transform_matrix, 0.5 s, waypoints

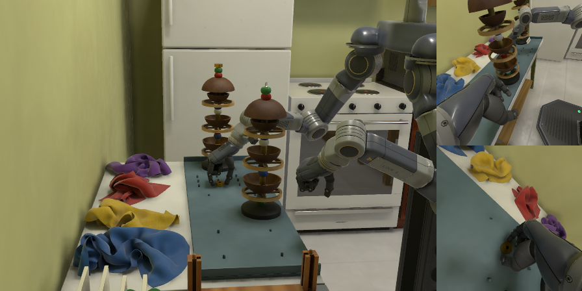R 571 -161 27, 0 0 -100, 99 13 0, 19, tips 15 23 124, 16 71 125, 6 43 73, -10 40 66, -22 39 59. L 354 217 140, -29 -31 -91, -72 70 0, 19, tips 15 -23 125, 16 -71 125, 6 -43 74, -10 -40 66, -22 -39 60. Base. Camera 747 1347 601, -11 -95 -28, -99 11 1
right matrix: -0.134 0.991 0.002 0.571 0.991 0.134 -0.005 -0.161 -0.005 0.002 -1.000 0.027; gripper: 0.019; thumb: 0.015 0.023 0.124; index: 0.016 0.071 0.125; middle: 0.006 0.043 0.073; ring: -0.010 0.040 0.066; little: -0.022 0.039 0.059
left matrix: -0.634 -0.715 -0.295 0.354 -0.647 0.699 -0.305 0.217 0.424 -0.003 -0.906 0.140; gripper: 0.019; thumb: 0.015 -0.023 0.125; index: 0.016 -0.071 0.125; middle: 0.006 -0.043 0.074; ring: -0.010 -0.040 0.066; little: -0.022 -0.039 0.060
base: 0.000 0.000 0.000

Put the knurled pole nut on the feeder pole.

right matrix: -0.300 0.954 -0.002 0.570 0.954 0.300 0.000 -0.161 0.001 -0.002 -1.000 0.027; middle: 0.006 0.043 0.074; little: -0.021 0.039 0.059
left index: 0.015 -0.071 0.125; little: -0.021 -0.039 0.060
